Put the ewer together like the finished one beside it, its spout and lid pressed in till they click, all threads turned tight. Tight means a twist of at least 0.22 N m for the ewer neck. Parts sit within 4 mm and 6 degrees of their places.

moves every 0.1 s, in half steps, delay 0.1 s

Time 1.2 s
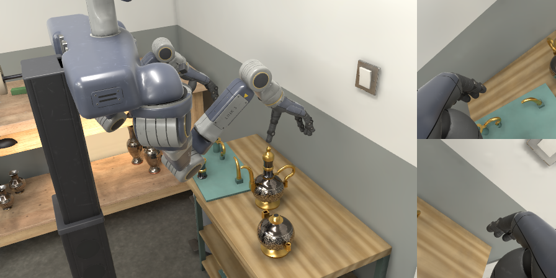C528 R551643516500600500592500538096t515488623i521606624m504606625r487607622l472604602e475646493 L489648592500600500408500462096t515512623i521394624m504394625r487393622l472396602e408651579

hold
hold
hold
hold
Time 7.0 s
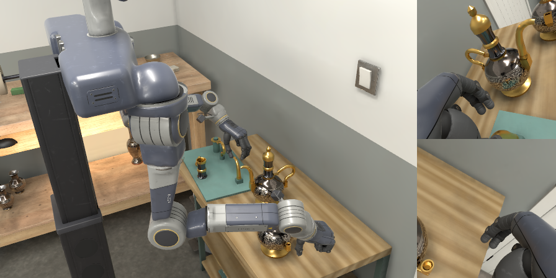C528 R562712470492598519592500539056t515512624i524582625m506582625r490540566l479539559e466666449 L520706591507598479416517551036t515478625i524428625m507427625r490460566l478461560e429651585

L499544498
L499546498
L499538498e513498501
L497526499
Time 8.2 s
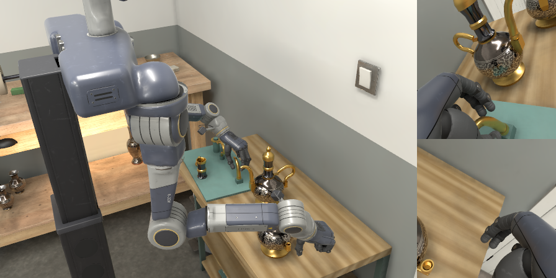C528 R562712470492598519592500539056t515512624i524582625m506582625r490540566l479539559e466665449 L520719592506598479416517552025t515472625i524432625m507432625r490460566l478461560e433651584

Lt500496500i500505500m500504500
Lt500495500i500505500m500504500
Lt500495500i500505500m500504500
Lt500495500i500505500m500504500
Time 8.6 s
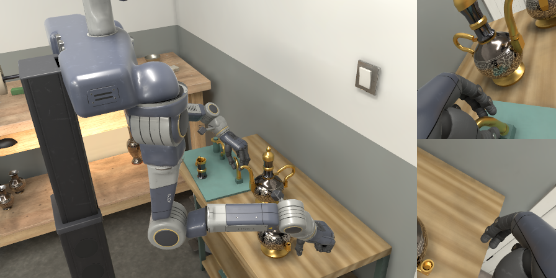C528 R562712470492598519592500539056t515512624i524582625m506582625r490540566l479539559e466665449 L520719592506598479416517552014t515467625i524439625m507437625r490460566l478461560e433651584

Lt500495500i500505500m500505500
Lt500500499i500505500m499500500
Lt500495498i499502499m499501499
Lt501488496i499503498m499504498r500500498l501500498
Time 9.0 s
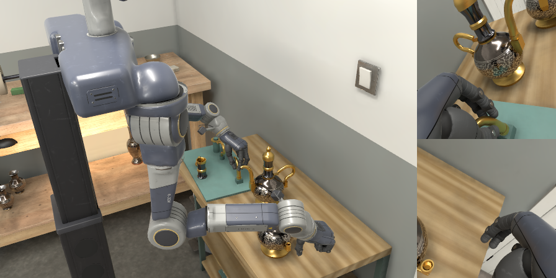C528 R562712470492598519592500539056t515512624i524582625m506582625r490540566l479539559e466665449 L520719592507598479416517552010t515466625i524444626m506439625r490460566l478461560e433651584

Lt501485496i499503498m500506498r500500497
Lt501487496i499505498r500500497l501500497
Lt501489496r500500497
Lm500507497r500500497l501500497
Lr500500497
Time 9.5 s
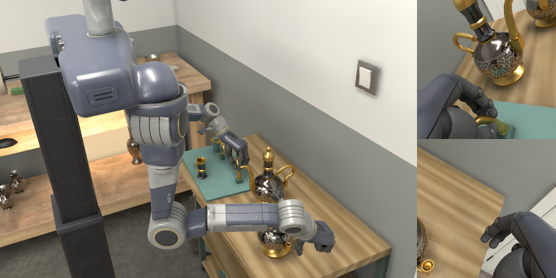C528 R562712471492598519592500539056t515512624i524582625m506582625r490540566l479539559e466665449 L520719592506598479416517552007t515462624i524443625m506439625r490460562l479461557e433651584

hold
L497496499r500500497l500500498
L497486499
L499474498
L499468498r500499498l500499498
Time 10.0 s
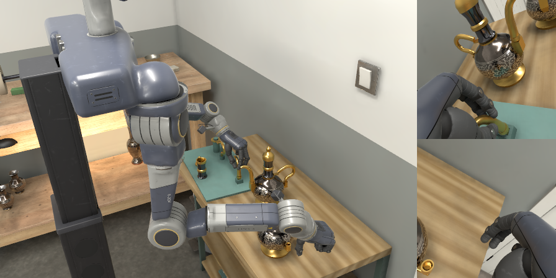C528 R562712471492598519592500539056t515512624i524582625m506582625r490540566l479539559e466665449 L520717592506598479416517552007t515463624i524443625m506439625r490460558l479461553e432651584

L499464498
L499456498t501487496i499506498m500508497
L499444498t501485495i498507498r499498499l500499499
L497426499t501484494m499509496e486488517
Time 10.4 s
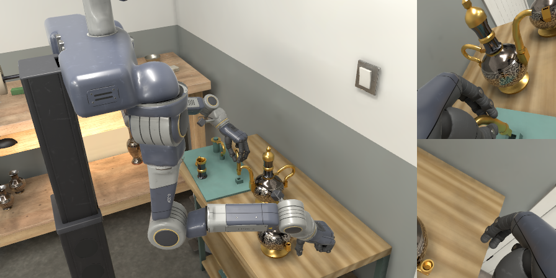C528 R562712470492598519592500539056t515512624i524582625m506582625r490540566l479539559e466665449 L521709592507598479416517552007t515463624i524444625m507439625r491459557l479460551e430651585

L499412498e486482523
L498402496i499507497r500499499l500499500e489480525
L499400492e493480523
L504404479e496482521
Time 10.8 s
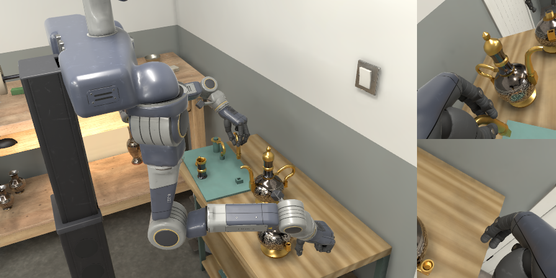C528 R562712471492598519592500539056t515512624i524582625m506582625r490540566l479539559e466666449 L520689591507598480416517552006t515462624i523444625m506439625r490457556l478458551e427648589

L507412462500498500500e500484515
L510430437e502494505
L513452416500496500500e507504495
L517478403500496500500e509516485
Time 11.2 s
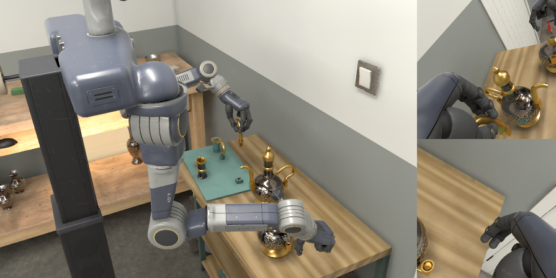C528 R562712471492598519592500539056t515512624i524582625m506582625r490540566l479539559e466665449 L522672581507598480416516551005t515462624i524445625m505439625r490457556l478458551e426645592

L516496401500496500500e513520479
L517506399500496500500e516520476
L518508401502496499500e518518477
R497500499 L518510401502496499500
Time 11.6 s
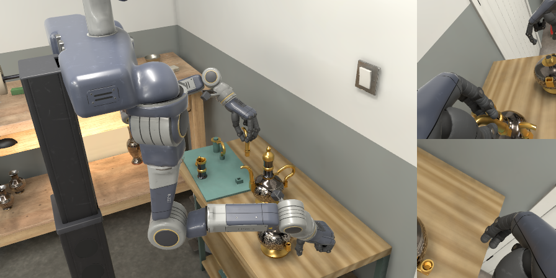C528 R562712470492598519592500539056t515512624i524582625m506582625r490540566l479539559e466665449 L527672560507598481414516548005t515462624i524445625m505439625r490457556l478458551e428649588

L515510400502496499500
L515508400502496499500
L516508401500496500500
L518510401500496500500
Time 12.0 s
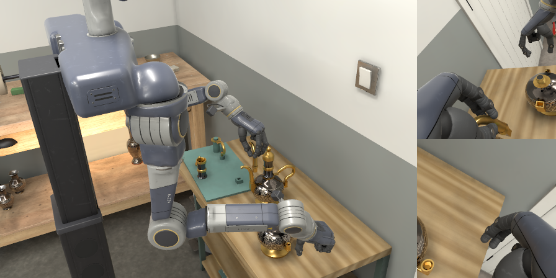C528 R562712470492598519592500539056t515512624i524582625m506582625r490540566l479539559e466665449 L531674538507598482412515546005t515462624i524445625m505439625r490457556l478458551e434653582

L517514403502496499500e542508477
L514528413501496497500e532510473
L510546428501496497500
L504560459t501486495m500510495
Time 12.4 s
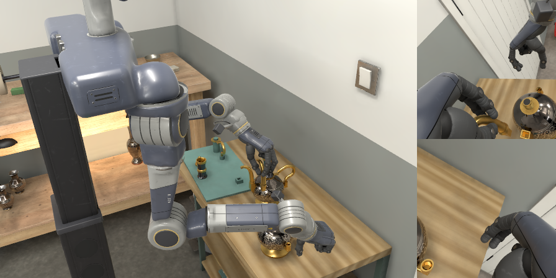C528 R562712470492598519592500539056t515512624i524582625m506582625r490540566l479539559e466665449 L534679518508598483411515544005t515462624i524445625m505439625r490457556l478458551e442655576

L499564487
L497552499
L498534501
L498516501
